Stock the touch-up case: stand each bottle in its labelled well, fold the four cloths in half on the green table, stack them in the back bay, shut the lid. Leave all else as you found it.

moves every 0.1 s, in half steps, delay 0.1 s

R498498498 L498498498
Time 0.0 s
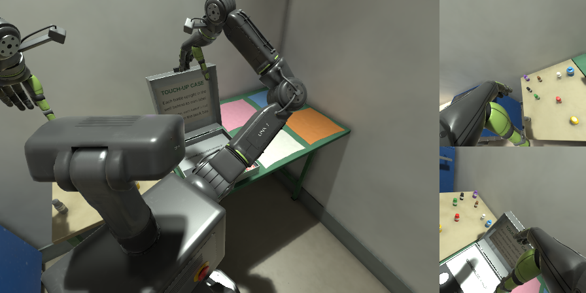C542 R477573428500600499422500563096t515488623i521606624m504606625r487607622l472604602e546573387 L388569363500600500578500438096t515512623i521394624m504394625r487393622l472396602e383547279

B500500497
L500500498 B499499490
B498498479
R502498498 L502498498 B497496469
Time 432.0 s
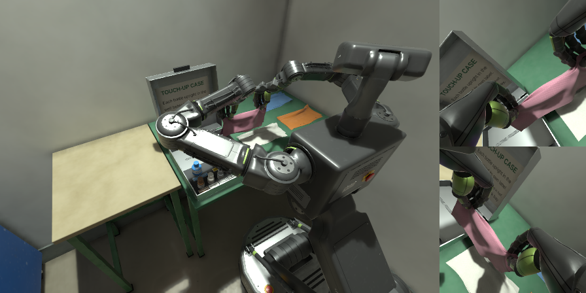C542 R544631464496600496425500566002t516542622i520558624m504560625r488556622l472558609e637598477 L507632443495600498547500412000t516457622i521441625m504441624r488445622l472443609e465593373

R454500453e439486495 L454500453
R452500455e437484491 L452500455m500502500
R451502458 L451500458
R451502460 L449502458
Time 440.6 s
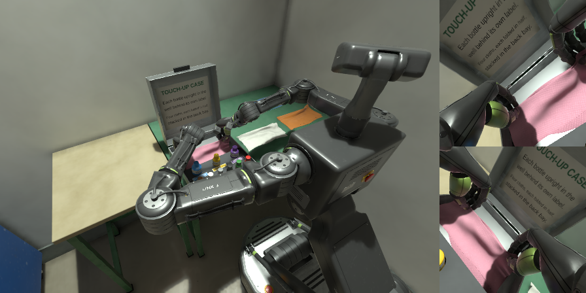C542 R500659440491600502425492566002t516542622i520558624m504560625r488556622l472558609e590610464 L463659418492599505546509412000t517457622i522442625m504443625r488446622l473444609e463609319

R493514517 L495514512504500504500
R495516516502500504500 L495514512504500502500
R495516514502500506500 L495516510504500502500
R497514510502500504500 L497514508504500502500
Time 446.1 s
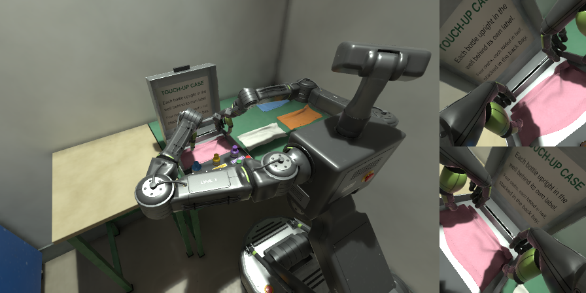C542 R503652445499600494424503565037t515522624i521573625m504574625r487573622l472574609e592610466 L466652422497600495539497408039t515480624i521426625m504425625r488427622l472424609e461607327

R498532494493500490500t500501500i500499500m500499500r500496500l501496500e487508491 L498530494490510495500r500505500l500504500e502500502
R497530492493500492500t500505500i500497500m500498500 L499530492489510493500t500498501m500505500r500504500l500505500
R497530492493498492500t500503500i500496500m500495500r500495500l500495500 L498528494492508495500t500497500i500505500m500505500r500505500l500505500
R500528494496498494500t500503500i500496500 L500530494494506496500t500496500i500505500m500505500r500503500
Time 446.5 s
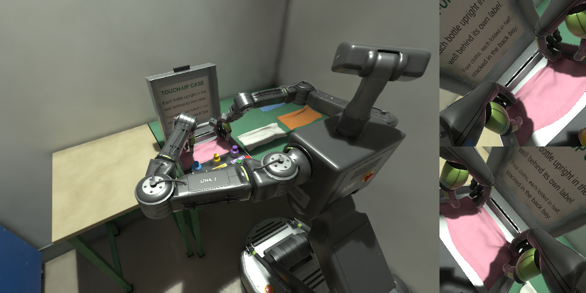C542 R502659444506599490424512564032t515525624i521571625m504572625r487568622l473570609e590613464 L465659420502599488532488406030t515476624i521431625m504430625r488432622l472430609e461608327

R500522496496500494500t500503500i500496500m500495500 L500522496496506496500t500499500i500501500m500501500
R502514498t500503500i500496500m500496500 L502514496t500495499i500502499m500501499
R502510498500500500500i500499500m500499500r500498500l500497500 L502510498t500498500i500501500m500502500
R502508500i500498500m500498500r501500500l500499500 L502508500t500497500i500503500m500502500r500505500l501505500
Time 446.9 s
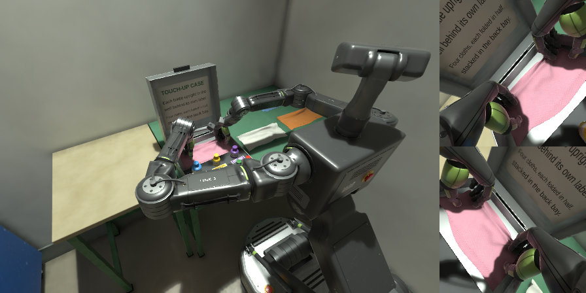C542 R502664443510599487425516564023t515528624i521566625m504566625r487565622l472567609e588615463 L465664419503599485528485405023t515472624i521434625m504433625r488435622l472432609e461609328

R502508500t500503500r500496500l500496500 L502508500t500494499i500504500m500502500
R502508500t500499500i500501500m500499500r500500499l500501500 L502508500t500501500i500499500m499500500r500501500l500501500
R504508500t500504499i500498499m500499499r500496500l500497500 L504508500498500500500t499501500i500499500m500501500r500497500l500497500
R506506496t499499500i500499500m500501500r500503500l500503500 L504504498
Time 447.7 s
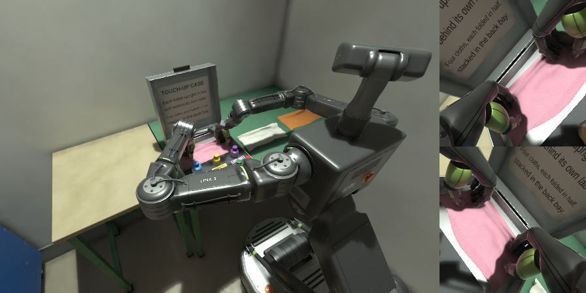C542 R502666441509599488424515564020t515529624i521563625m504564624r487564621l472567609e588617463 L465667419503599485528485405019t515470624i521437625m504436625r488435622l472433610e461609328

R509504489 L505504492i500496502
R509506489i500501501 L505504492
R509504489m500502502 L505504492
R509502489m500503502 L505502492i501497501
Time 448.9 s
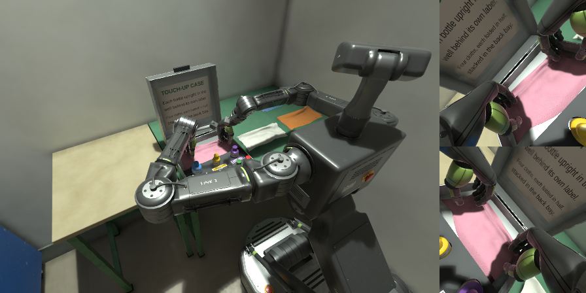C542 R505659439506599490424512564029t515525625i521569626m504569626r487569622l472571609e590614464 L467659417502599488531488406029t515475624i521431625m504431625r488431622l472429610e461608325

R512464505504502506500t500496500i500504500m500504500r500505500l500504500 L508464501506494502500t500505500i500495500m500495500r500495500l500494500
R511464507504500506500t500496500i500504500m500504500r500504500l500504500 L510464501506494502500
R511464507502500506500t501495500i500504500m500505500r500505500l500505500 L510464501506496504500t501505500i500494500m500495500r500494500l500494500
R510464505503502508500t501495500i500504500m500504500r500504500l500504500 L510464501506496504500
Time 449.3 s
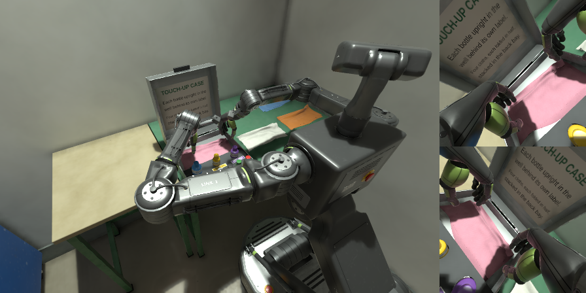C542 R507651441502600493424506565039t514520624i521574626m504574626r487574622l472576609e592610466 L468651418501600493535493406039t514480624i521426625m504426625r488425622l472423610e462607324

R510464505505502508500t500495500i500504500m500504500r500504500l500504500 L508462501508494503500t500505500i500495500m500495500r500495500l500496500
R510464505504500506500t500496500i500504500m500504500r500504500l500504500 L508466501506494502500
R508470503504500504500 L508470501506496502500
R506484504 L506482502
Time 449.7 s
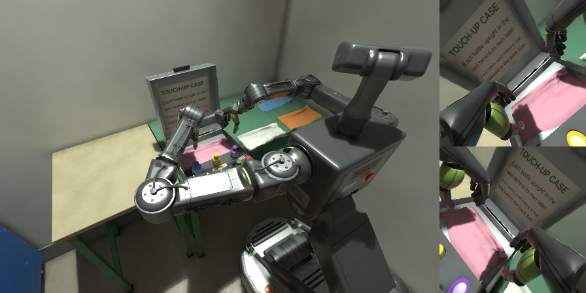C542 R509644442497600495424501565049t515515624i521579626m504579626r487579622l472581609e595607467 L470644419499600499538499408049t515485624i521421625m504421625r488420622l472419610e462606323

hold
hold
hold
B499501499
B494507494
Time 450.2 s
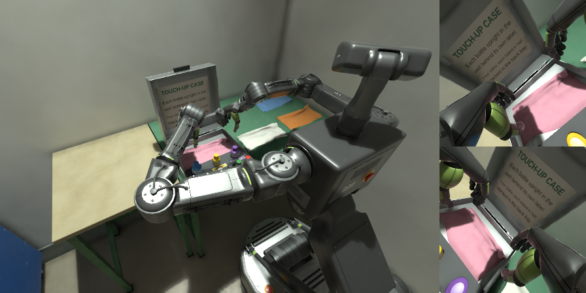C542 R509643443497600496425500566051t515514624i521579626m504580626r487580622l472582609e595606468 L470643419499600500539500408050t515485624i521421625m504420625r488420622l472419610e462606323

R502496498 B484517484
B474528474
B467536468
B465538466
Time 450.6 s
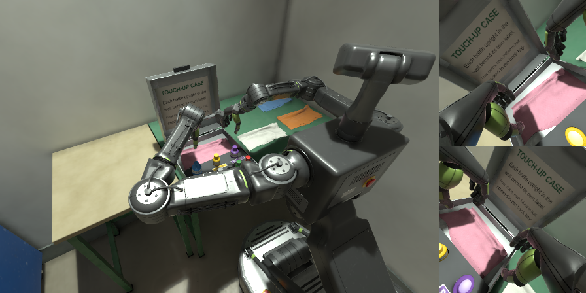C542 R510643438496600496428500569051t515514624i521579626m504580626r487580622l472582609e597605458 L470643416499600499534500406050t515485624i521421625m504420625r488420622l472419610e457606320

B468535469
B475528475
B485517484
hold
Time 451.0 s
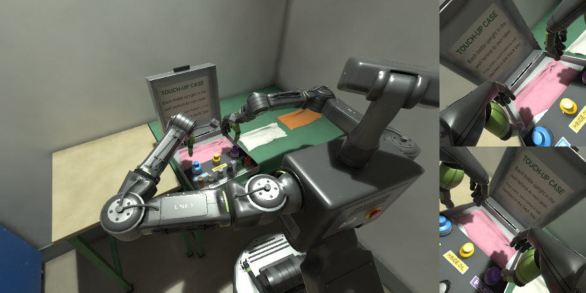C542 R509642424497600497434500575051t515514624i521579626m504580626r487580622l472582609e599606438 L467643406499600500526500403050t515485624i521421625m504420625r488420622l472419610e447606314

hold
hold
hold
hold
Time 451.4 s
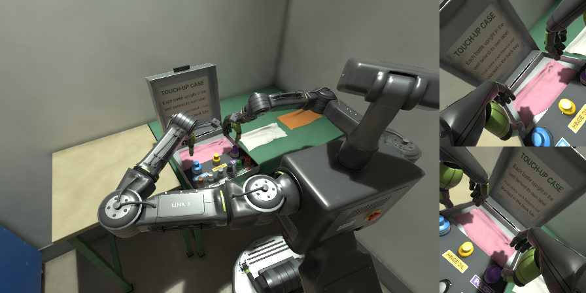C542 R510643425496600496435500576051t515514624i521579626m504580626r487580622l472582609e600606437 L469643407498600499524500403050t515485624i521421625m504420625r488420622l472419610e446606314

hold
hold
hold
hold
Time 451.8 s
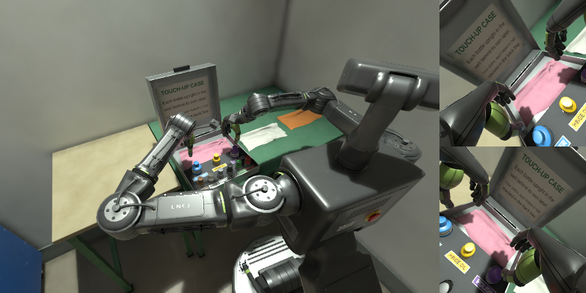C542 R510642424496600497435500576051t515514624i521579626m504580626r487580622l472582609e599606436 L468643406499600500524500403050t515485624i521421625m504420625r488420622l472419610e446606313

hold
R513498507 L513498507
R523498518500498500500 L525498518500498500500t500501500l500499500
R537498533 L540496531
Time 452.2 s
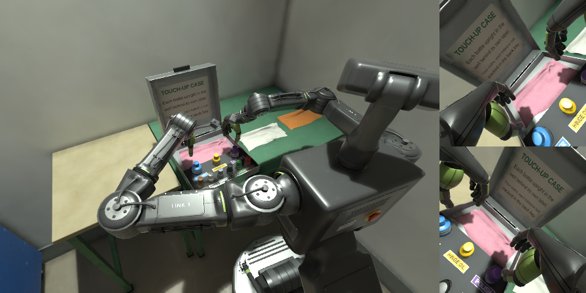C542 R511642425496600497435500576051t515514624i521579626m504580626r487580622l472582609e600606437 L468643407499600500525500403050t515485624i521421625m504420625r488420622l472419610e446606314

R548498545500496500500t500499500i500501500m500501500r500501500l500501500 L551496540500496500500t500502500i500499500m500499500r500499500l500498500
R556498552 L560498546
R562498555500496500500t500498500 L566498551502496500500
R565498557500494500500t500499500i500501500e575504510 L568496553502494500500m500499500r500499500
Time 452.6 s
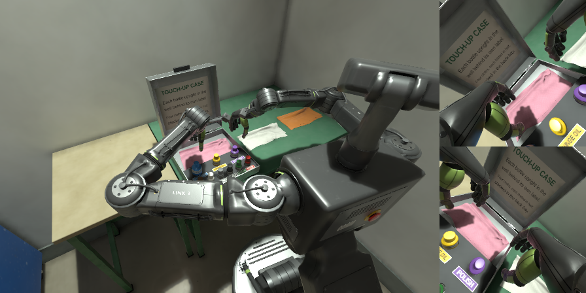C542 R520642435496600496433500575052t515514624i521580626m504580626r487581622l472583609e612607440 L479643416499600499527500404052t515487624i521420625m504420625r488419622l472417610e445605328

R563496559t500499500i500501500m500501500r500501500l501501500e575502508 L568496553500494500500t500501500i500499500m500499500
R563496559500496502500e573502505 L570496553500496500500
R565498559500494500500t500499500i500501500m500501500r500501500e570508499 L568498555500496500500i500498500m500499500r500499500l500499500e529486588
R565498559502496500500m500501500e566508497 L568498555502494500500
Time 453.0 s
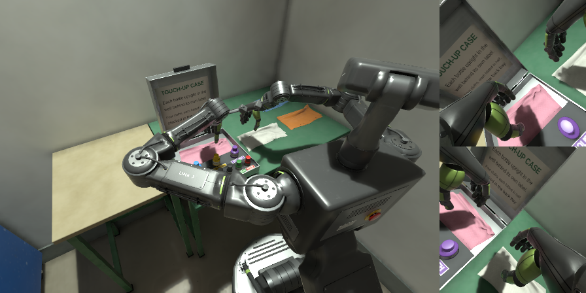C542 R534642448496600496431500572054t515513624i521581626m504581626r487582622l473584609e628608442 L494643428499600500531500405054t515488624i522419625m504419625r488419622l472416610e449603349

R563500557502496500500t500499500i500502500m500501500r500501500l500501500 L568498553502494500500t500501500m500499500r500498500
R560504556500496500500t500499500 L566502549500496498500r500499500
R556506554500496500500 L562506547500496498500
R550512548 L555512544e543500561
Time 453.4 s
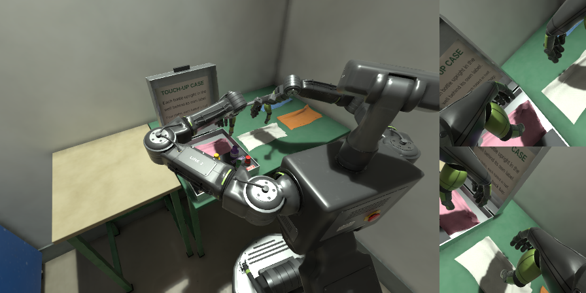C542 R547643461496600496428500569056t515512624i521582626m504582626r487583622l473585609e642611440 L508643440500600500534500406055t515488624i522418625m504418625r488417622l472415610e458601367

R543514543 L551516540e542500553
R539520541 L547520539e540508547
R537524537 L545524537e539514543
R535522537 L543522535e539512539
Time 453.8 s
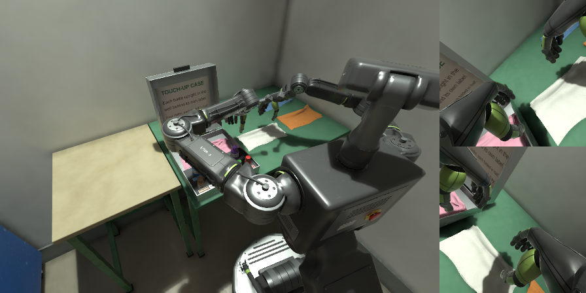C542 R558647471497600496427500569056t515511624i521583626m504582626r487583622l473585609e650613438 L520647450500600499535499406056t515489624i522418625m504418625r488417622l472415610e467602380

R533526534 L540524531e537512533
R526518528 L532518526
R519512519 L521512518
R509504509 L511504507
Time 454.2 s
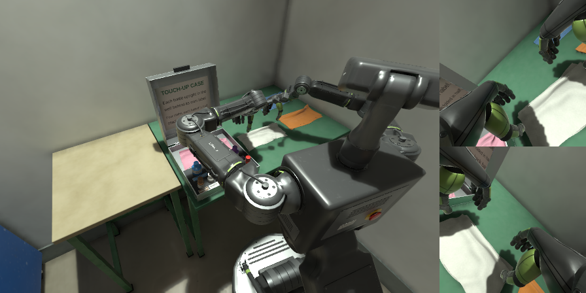C542 R565652479497600496427500569056t515511624i521583626m504582626r487583622l473585609e655615436 L529653457500600499535499406056t515489624i522418625m504418625r488417622l472415610e476604387

L502500500
hold
hold
hold
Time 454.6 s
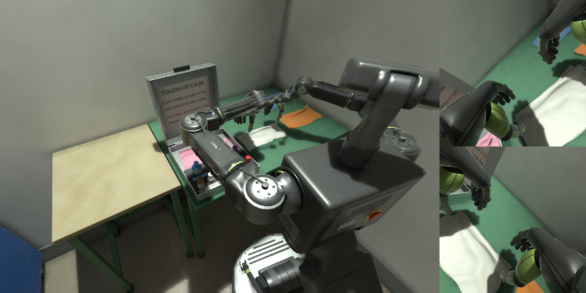C542 R566653480496600496427500569056t515511624i521583626m504582626r487583622l473585609e655616436 L530653458500600500535500406056t515489624i522418625m504418625r488417622l472415610e477605388

hold
R498496496 L498498496
R496496496
hold
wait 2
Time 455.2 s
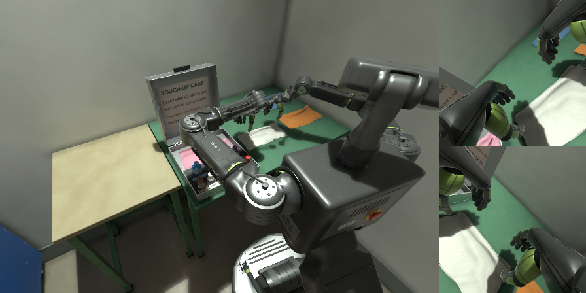C542 R566653480497600496427500569056t515511624i521583626m504582626r487583622l473585609e655616436 L530653458500600500535500406056t515489624i522418625m504418625r488417622l472415610e477605388

R498506498t500503500i500499500m500499500r500498500l500497500 L496508500t500496500i499502500m500501500r500502500l500502500
R496516500t500508500i500497500m500498500r500495500l500495500 L494518500t501492500i499504500m500502500r500505500l500505500
R496522500t500504500i500496500m500495500 L494522502t500495500i500505500m500505500l500503500
R496522500t500504500i500496500m500495500r500495500l500496500 L496522502t500497500i500502500m500501500r500506500l500505500
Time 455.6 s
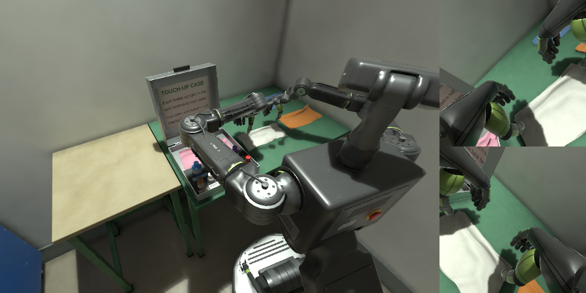C542 R565656480497600496427500569051t515516624i521581626m504581626r487580622l473581609e655616436 L529656459500600500535500406049t515484624i521420625m504419625r488420622l472419610e477606388

R496522500t500502500i500495500m500495500l500497500 L496522502t500498500i500504500m500504500
R496522500t500503500i500498500m500500499 L496522500t500499500i500501500m500500501
R496524498t500501500i500497500m500498500 L498524500t500495500i500503500m500502500
R498526498t500503500i500497500m500498500 L498526500t500499500i500501500
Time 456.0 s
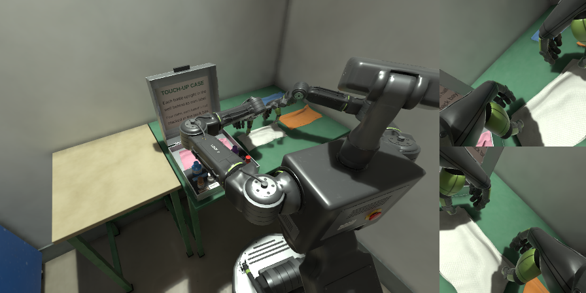C542 R565661481497600496427500569043t515519624i521577626m504577625r487576622l473578609e654619436 L529662460500600500535500406044t515482624i521424625m504422625r488425622l472422610e477609388

R498526500500500500500t500499500i500498499m500501500 L498528498t500495500i500504500m500502500
R498524498t500499500m500499500 L498524498t500499500i500501500m500501500
R500516498t500499500i500501500 L500516498t500495500i500503500m500502500
R500510498m500499500 L500510498t500503500i500499500m500502500
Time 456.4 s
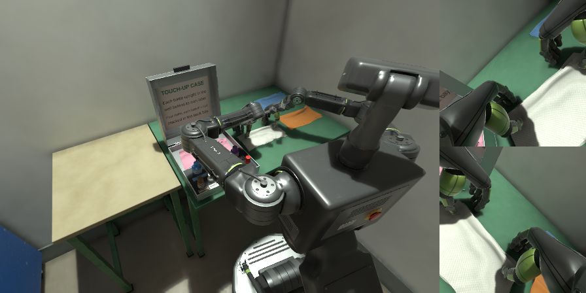C542 R564667481497600496427500569042t515518624i521574625m504576625r487576622l473578609e654622436 L528668460500600500535500406038t515478624i521426625m504424625r488425622l472422610e477613388

R500508498 L500508498e502498502
R500508496 L500506498
L500504498
hold
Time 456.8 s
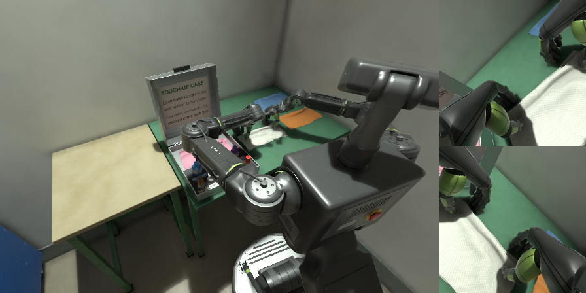C542 R564669481496600496427500569042t515519624i521575626m504575625r487576622l473578609e654623436 L528669460500600500535500406038t515479624i521426625m504425625r488425622l472422610e477613388

Lt500503501
hold
Rt501500500i500499500r500496500l500496500 Lt500502501i500501500r500504500l500504500
Rt501505500i500497500m500499500r500493500l500494500 L500504494t501496500i500503500m500502500r500507500l500507500
R502502496t500503500i500497500m500497500r500497500l500497500 Lt500499500m500503500r500502500l501502500
Rt501504500m500499500r500496500l500497500 L500504494t500497500m500502500r500504500l501504499
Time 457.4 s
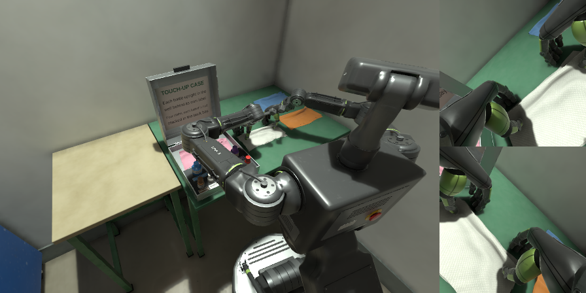C542 R564669481497600496427500569041t515519624i521574626m504575625r487573622l473575609e654623436 L528669460500600500535500406037t515478624i521427625m504426625r488428622l472426610e477613388

R502502496t501508499i500496499m500497500r500497500l500497500 L500504494t500499500i500502500m500503500r500499500l500500499
R502502494t501511498i500494499m500497499l500496500 L500504494t500497500i500502500m500501500r500504500l500504500
R504502494t500501500i500498500m500499500r500497500 L499504492t500499500i500503500m500503500r500501500l499500500
Rt500504500i500497500m500499500r500497500l500497500 Lt501497500m500501500r500504500l500504500
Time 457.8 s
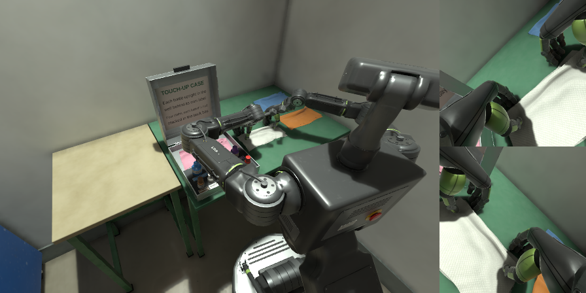C542 R565669480497600496427500569032t515524624i521570625m504572625r487568622l472571609e655623435 L529669459500600500535500406031t515475624i521429625m504429625r488430622l472429609e477613388

R502502496t500498501i500501501r500498500 L500504494t501493499i500504499m500502499r500503500
R504502494t500503500i500498500m500499500 L501502492t501490498i500506499m500503499r500504500l500504500
Rt500505499i500497499m500497500r500499500l500498500 Lt501490498
R504502496t501509498i500494498m500496499r500498500 L500502496i500504499m500503500r500502500l500502500
